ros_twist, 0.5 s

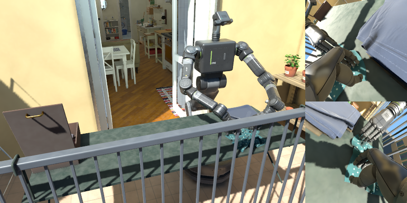R 508 -92 778, 0 0 -100, 3 100 0, 33, tips 15 23 124, 21 71 125, 4 71 125, -12 71 121, -28 73 109. L 491 104 777, 0 0 -100, 29 96 0, 33, tips 15 -23 124, 21 -71 125, 4 -71 125, -12 -71 122, -28 -73 109. Base. Camera 1647 -836 1623, -89 16 -42, 20 98 -4

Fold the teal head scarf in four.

right_twist: {linear: {x: -0.002, y: 0.001, z: -0.003}, angular: {x: 0.00, y: 0.00, z: 0.00}}
right_gripper: {position: 0.033}
right_thumb: {thumb_x: 0.000, thumb_y: 0.000, thumb_z: 0.000}
right_index: {index_x: 0.000, index_y: 0.000, index_z: 0.000}
right_middle: {middle_x: 0.000, middle_y: 0.000, middle_z: 0.000}
right_ring: {ring_x: 0.000, ring_y: 0.000, ring_z: 0.000}
right_little: {little_x: 0.000, little_y: 0.000, little_z: 0.000}
left_twist: {linear: {x: 0.000, y: 0.000, z: -0.004}, angular: {x: 0.00, y: 0.00, z: 0.00}}
left_gripper: {position: 0.033}
left_thumb: {thumb_x: 0.000, thumb_y: 0.000, thumb_z: 0.000}
left_index: {index_x: 0.000, index_y: 0.000, index_z: 0.000}
left_middle: {middle_x: 0.000, middle_y: 0.000, middle_z: 0.000}
left_ring: {ring_x: 0.000, ring_y: 0.000, ring_z: 0.000}
left_little: {little_x: 0.000, little_y: 0.000, little_z: 0.000}
cmd_vel: {linear: {x: 0.000, y: 0.000}, angular: {z: 0.000}}
